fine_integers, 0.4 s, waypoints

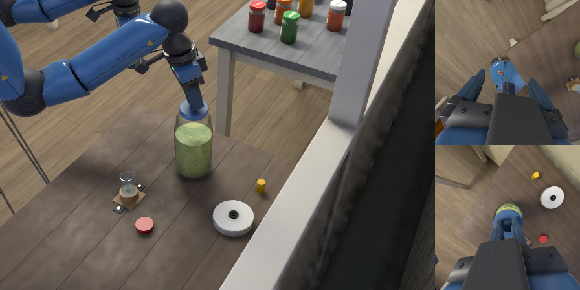R 549 -178 215, 24 2 -97, 8 -100 0, 21. L 447 114 182, 0 0 -100, 0 -100 0, 94. Base. Camera 298 -1091 916, 24 71 -66, 96 -29 3
54939,-17760,21528,-31078,-1242,-3835,2083,44676,11389,18182,31416,0,-5,9400,0,0,0

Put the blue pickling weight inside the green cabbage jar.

54789,-17771,18269,-31075,-1241,-3842,46,44666,11374,18183,31417,0,-2,9400,2,11,-1
